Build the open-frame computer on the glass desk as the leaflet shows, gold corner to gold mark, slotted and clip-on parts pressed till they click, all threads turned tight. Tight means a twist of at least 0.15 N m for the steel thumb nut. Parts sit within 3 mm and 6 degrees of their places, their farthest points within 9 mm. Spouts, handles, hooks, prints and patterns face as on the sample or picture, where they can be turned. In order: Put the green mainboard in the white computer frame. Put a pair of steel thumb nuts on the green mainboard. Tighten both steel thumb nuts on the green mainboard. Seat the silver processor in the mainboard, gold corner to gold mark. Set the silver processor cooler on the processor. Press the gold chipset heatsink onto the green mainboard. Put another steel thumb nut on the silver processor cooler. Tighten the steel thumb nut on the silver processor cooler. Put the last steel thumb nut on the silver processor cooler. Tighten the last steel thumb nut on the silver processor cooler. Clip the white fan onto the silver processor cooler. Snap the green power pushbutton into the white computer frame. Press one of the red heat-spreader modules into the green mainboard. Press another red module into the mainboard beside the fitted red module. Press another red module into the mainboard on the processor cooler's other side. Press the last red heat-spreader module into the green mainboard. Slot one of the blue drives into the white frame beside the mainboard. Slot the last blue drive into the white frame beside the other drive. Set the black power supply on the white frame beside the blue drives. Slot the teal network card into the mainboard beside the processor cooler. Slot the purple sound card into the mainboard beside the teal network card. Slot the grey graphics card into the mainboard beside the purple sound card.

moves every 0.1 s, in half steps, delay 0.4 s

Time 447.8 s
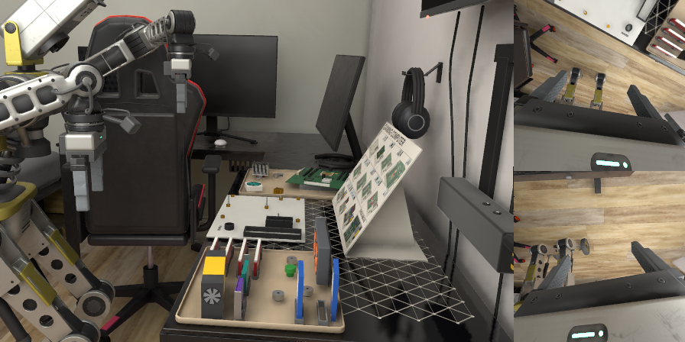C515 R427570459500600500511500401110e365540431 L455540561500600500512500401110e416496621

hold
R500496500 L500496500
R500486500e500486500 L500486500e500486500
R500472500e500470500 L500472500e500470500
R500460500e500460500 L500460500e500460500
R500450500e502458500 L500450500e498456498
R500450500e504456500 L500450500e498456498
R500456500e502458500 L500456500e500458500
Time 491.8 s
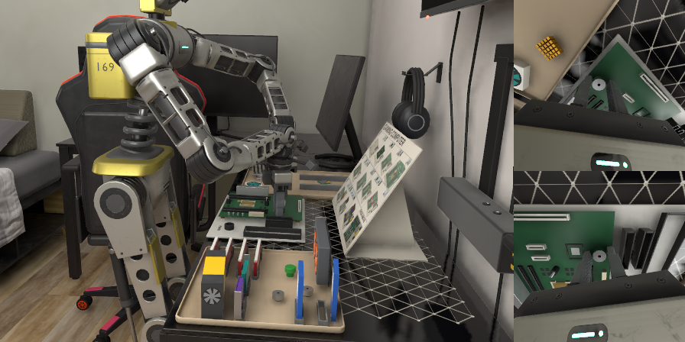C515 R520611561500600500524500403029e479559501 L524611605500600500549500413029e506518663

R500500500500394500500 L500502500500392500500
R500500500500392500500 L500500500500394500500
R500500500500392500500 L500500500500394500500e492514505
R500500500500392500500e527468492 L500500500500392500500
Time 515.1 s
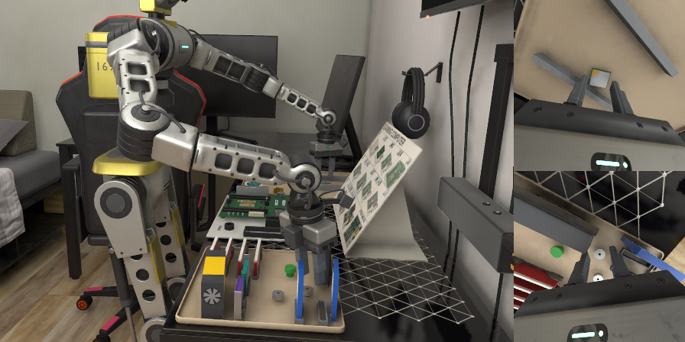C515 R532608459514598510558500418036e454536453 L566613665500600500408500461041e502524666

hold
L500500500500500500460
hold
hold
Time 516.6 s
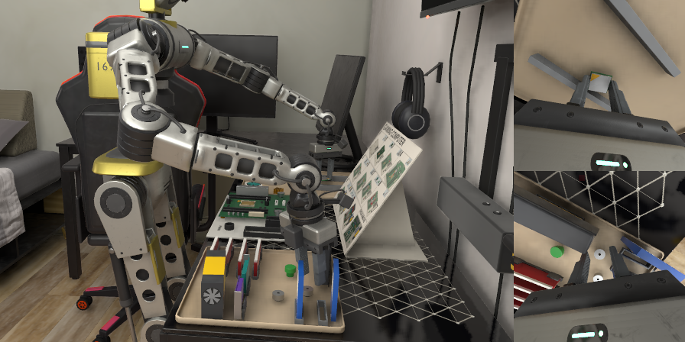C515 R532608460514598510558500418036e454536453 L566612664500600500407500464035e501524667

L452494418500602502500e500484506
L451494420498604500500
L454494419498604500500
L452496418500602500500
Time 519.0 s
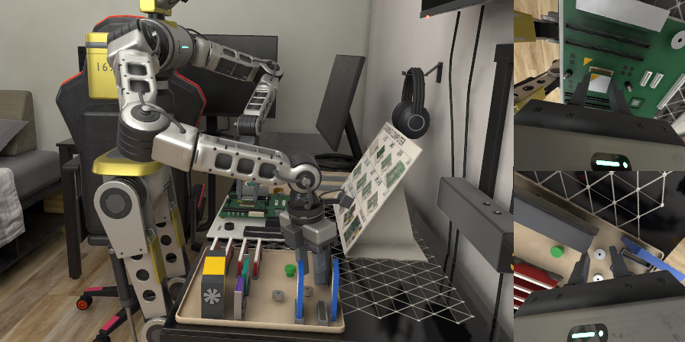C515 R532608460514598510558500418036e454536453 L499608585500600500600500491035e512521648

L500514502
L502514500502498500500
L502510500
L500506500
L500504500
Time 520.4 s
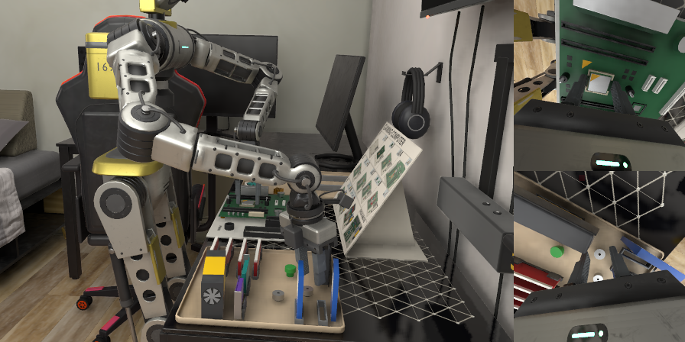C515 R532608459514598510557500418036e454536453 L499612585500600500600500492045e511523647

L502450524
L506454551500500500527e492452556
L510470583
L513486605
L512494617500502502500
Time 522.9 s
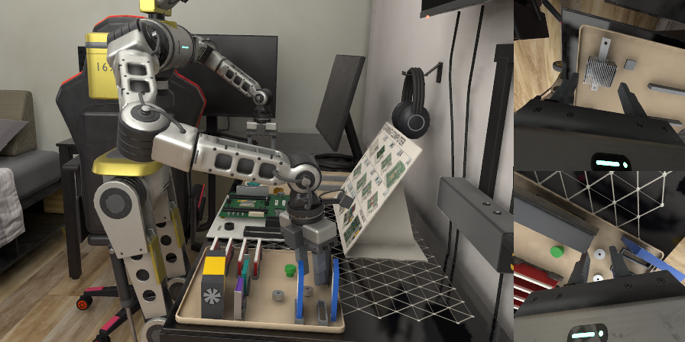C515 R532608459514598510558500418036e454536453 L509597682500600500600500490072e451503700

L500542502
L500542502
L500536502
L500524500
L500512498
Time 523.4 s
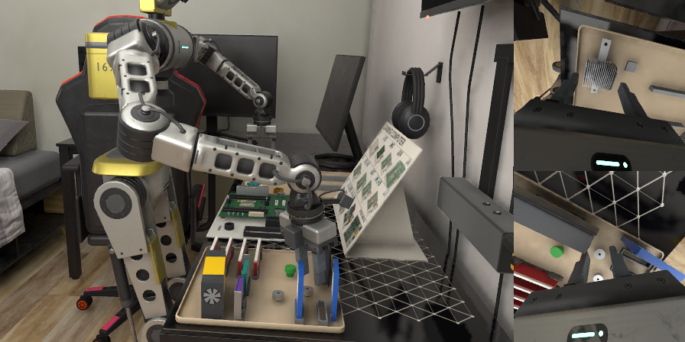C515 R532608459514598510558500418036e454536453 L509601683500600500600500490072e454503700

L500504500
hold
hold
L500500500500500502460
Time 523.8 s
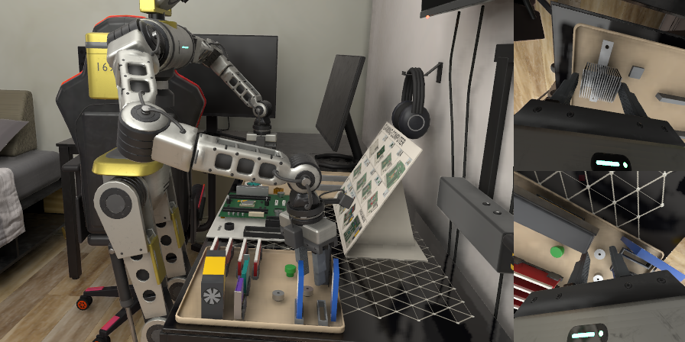C515 R532608460514598510558500418036e454536453 L509609683500600500599500490072e459505699

L500500500500500502460
L502500500500500500460
L502500500500500500490
L500500500500500500490
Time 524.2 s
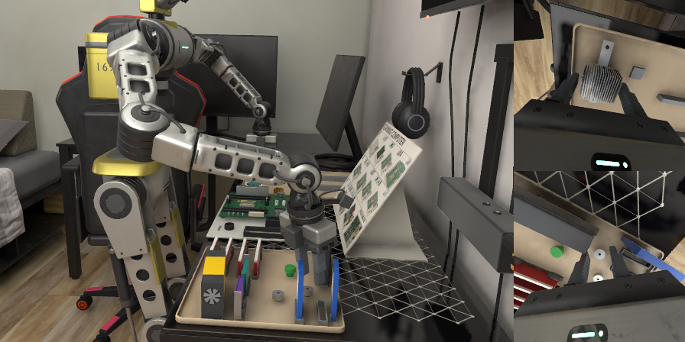C515 R532608459514598510558500418036e454536453 L509609683500600500600500490071e459505699

L500500500500500500490
hold
hold
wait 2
L500490500
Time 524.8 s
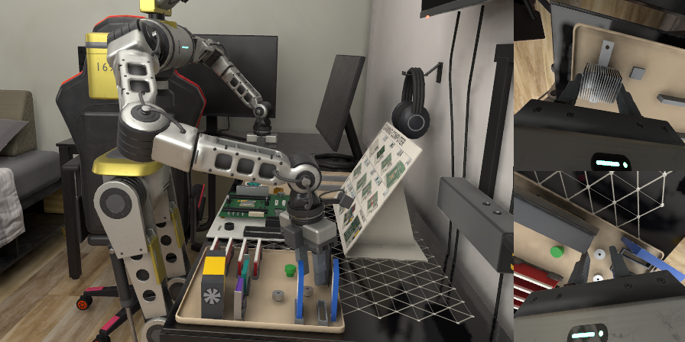C515 R532608459514598510558500418036e454536453 L509609683499600500600501490058e459505699

L500478498
L501458490500504498500
L498446478500510500500
L494452447500524500500
L492468417500538500500
L487482397500548500500
L486490387500552500500
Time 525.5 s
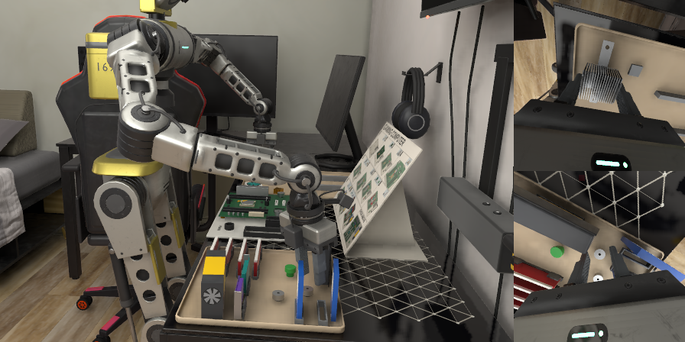C515 R532608460514598510558500418036e454536453 L509605682500600500599500489058e456504699

L486492381498554500500
L486492381498554502500e580508476
L484494381500554502500
L486492383500554500500
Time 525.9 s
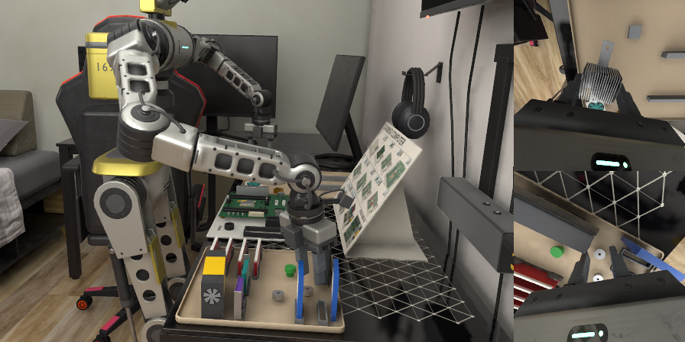C515 R532608459514598510557500418036e454536453 L507597666500600501593500464058e456503699

L486492383500554500500
L486492381498554500500e601516431
L486494381498554500500e602514413
L486492383500552500500
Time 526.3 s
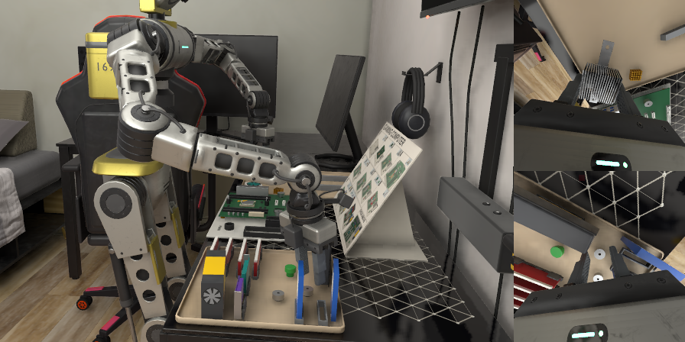C515 R532608459514598510557500418036e454536453 L505596640500600501572501430058e473505694

L486492383500552500500
L486494385500552500500
L489504401498546500500
L491514423498536500500
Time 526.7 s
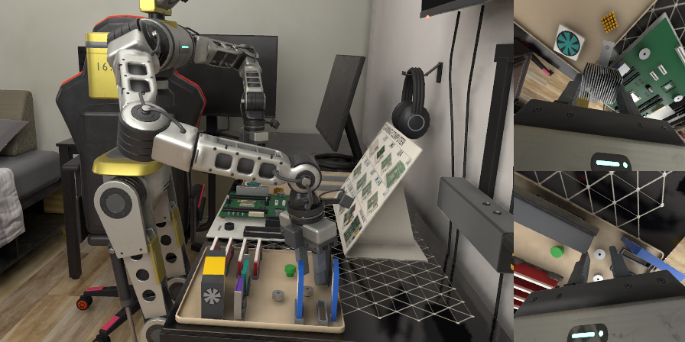C515 R532608460514598510557500418036e454536453 L502594615500600500538500407058e495509680

L495520456498520500500
L497518482500508500500
L500510496
L500504500
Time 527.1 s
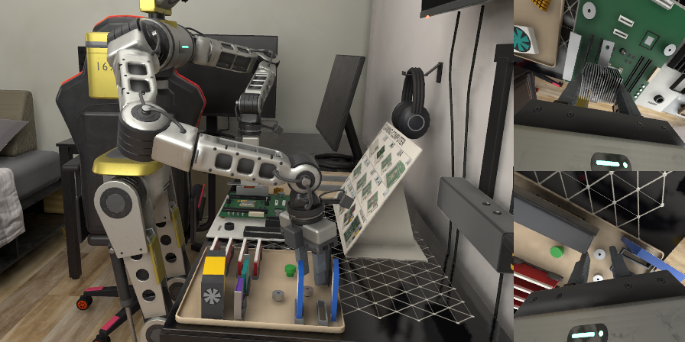C515 R532608459514598510557500418036e454536453 L499594591500600501502501400058e510513657

hold
hold
L500502502
L500508502
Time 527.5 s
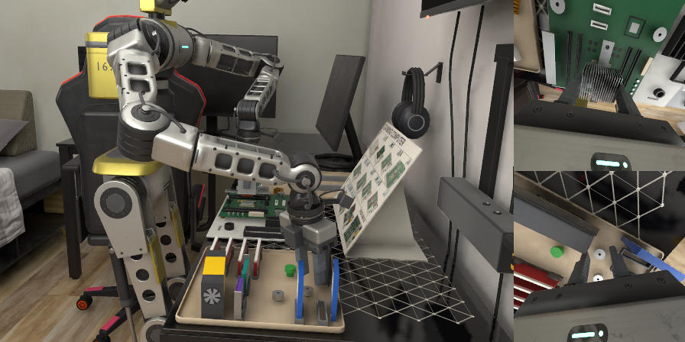C515 R532608460514598510558500418036e454536453 L499598585500600501492501400058e512516650

L500512502
L500512500
L500510500
L500510500
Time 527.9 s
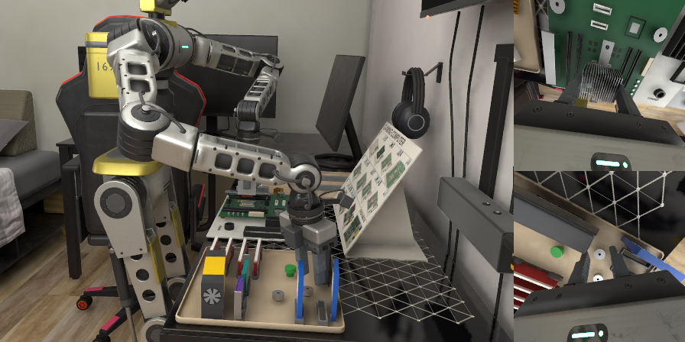C515 R532608459514598510558500418036e454536453 L498598585500600501492501400058e512516650

L500510500
L498510500
L498508500
L500506500
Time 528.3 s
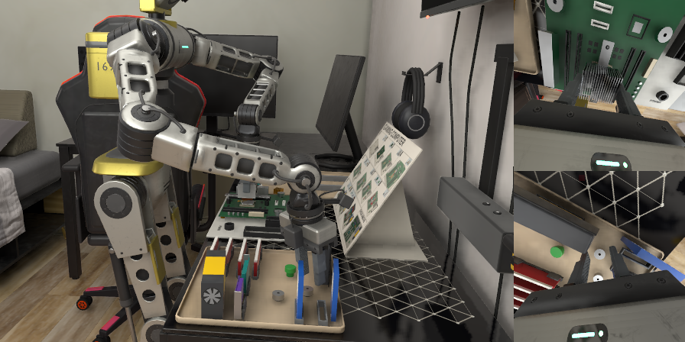C515 R532608459514598510558500418036e454536453 L498601585500600501492501400058e512518650

hold
hold
L500502500500500500510
L500502500500500500508
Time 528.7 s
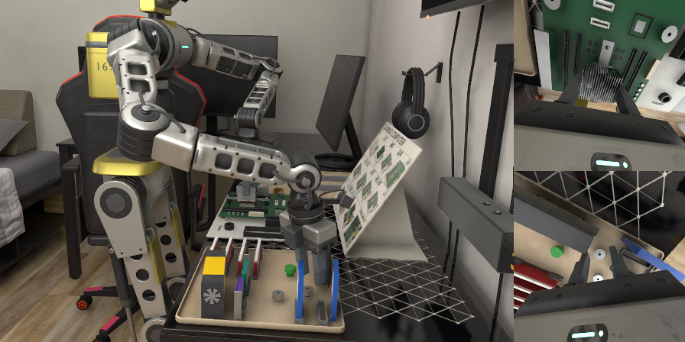C515 R532608459514598510558500418036e454536453 L498603585500600501492501400058e512519650

hold
hold
L500494500
L500482500
L502460500
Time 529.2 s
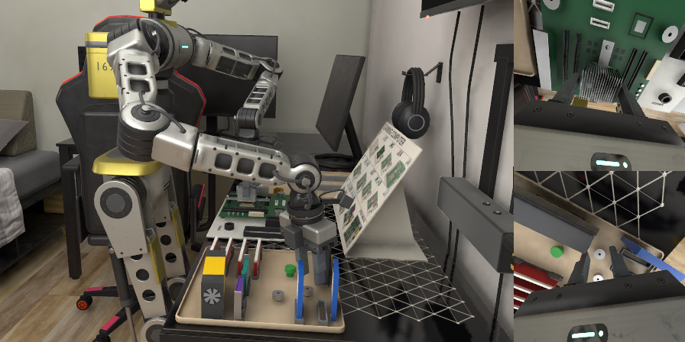C515 R532608459514598510557500418036e454536453 L498603585500600501492501400066e512519649

L500436500
L504428506500494500500e505452514
L509440517500486500500
L522468536500470500474
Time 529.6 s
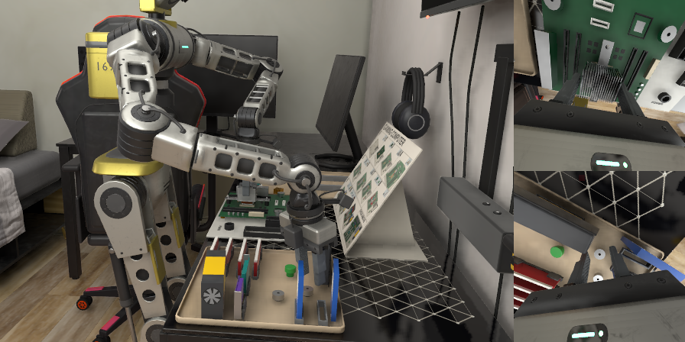C515 R532608460514598510558500418036e454536453 L498602585500600501492501400066e512519650

L536504561500452502500
L547532577500438502500
L552546586500430500500
L552550588500428498500
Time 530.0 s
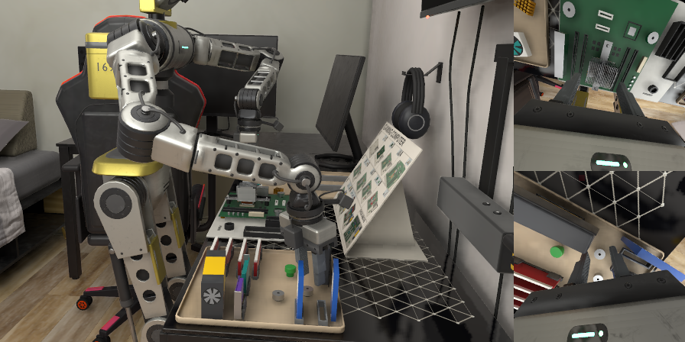C515 R532608459514598510558500418036e454537453 L499588587500600500497500400066e512510653

L552550590500428498500
L552548588500430500500
L550546584500432500500
L541540569500442500500
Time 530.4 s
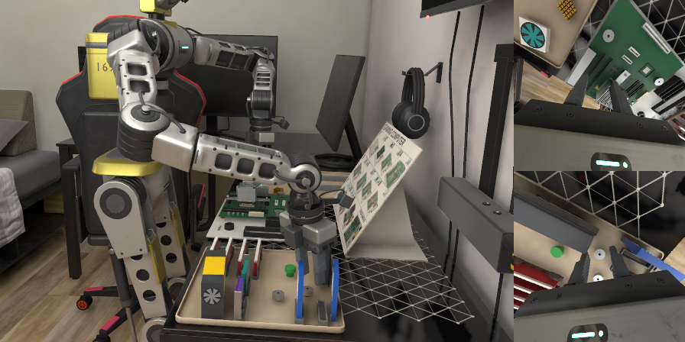C515 R532608460514598510558500418036e454536453 L508593602499600500539500408040e504511669

L529528550500460500500e487502511
L518514527500478500500
L507504511
hold
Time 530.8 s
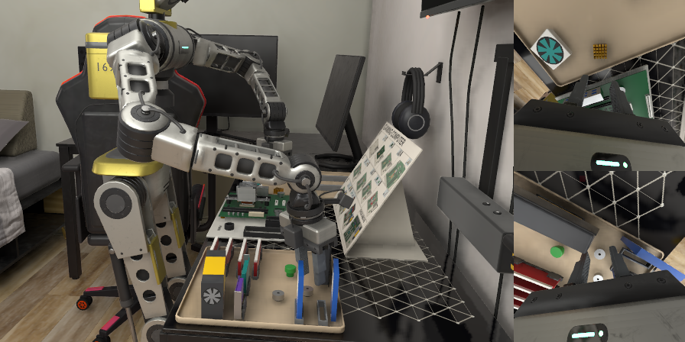C515 R532608459514598510558500418036e454536453 L519603621500600500580500440040e494514679

hold
hold
L500508500
L500518500502500498500
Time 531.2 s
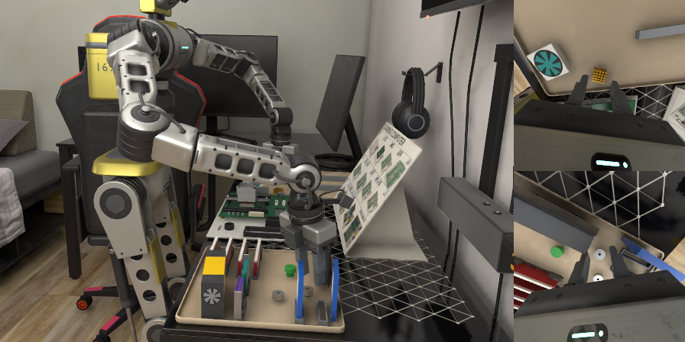C515 R532608460514598510558500418036e454537453 L524607628499600499591500458040e492514681

L500530500
L500534500
L500528500
L498516500
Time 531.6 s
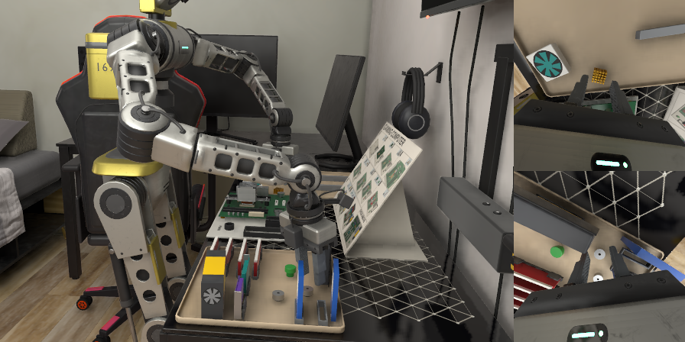C515 R532608459514598510558500418036e454537453 L523608628500600500590500457040e492514681

L500506498
L500502500
hold
L500500500500500500460
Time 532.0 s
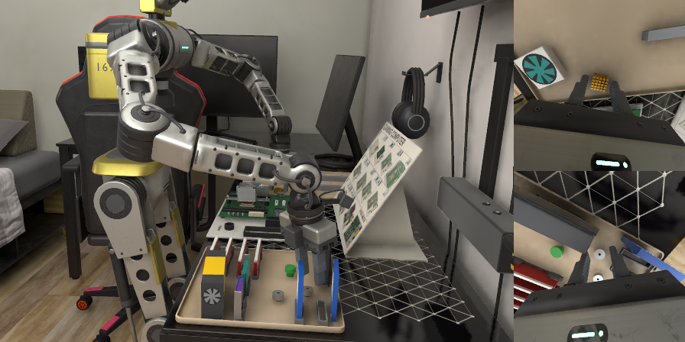C515 R532608459514598510558500418036e454537453 L523615628500600501590500457040e493518679

hold
hold
hold
hold
hold
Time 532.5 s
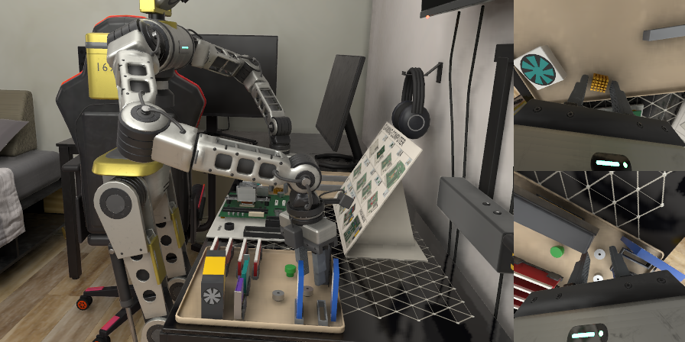C515 R532608459514598510558500418036e454537453 L523615628500600501590500457031e493518679

L500488500
L500472500
L500450494
L499438484500496500500
L499450454500492500500
L497470426500486502500
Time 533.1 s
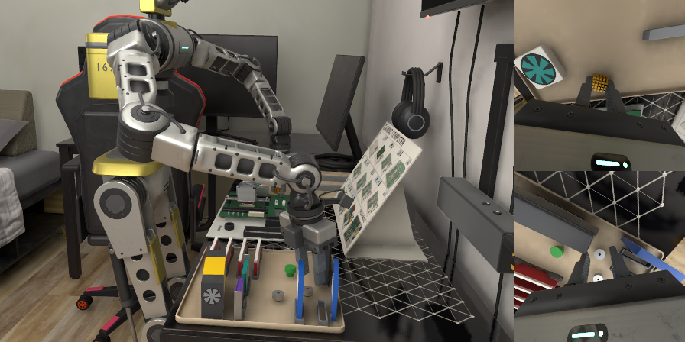C515 R532608459514598510558500418036e454537453 L523614628500600501590500457024e493518679

L497488402500482502500e552512440
L496498389500480500500e557518424
L496504383500480498500
L496504383500480500500
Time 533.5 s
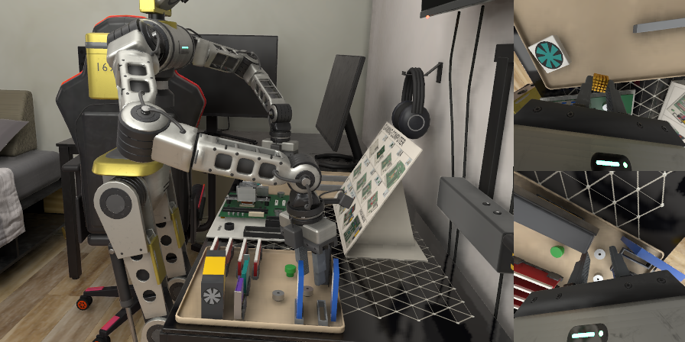C515 R532608460514598510558500418036e454537453 L523603624501600500592500460024e494514680

L496502383498478500500
L496504387498478500500
L497512404500482500500
L497522426500488500500
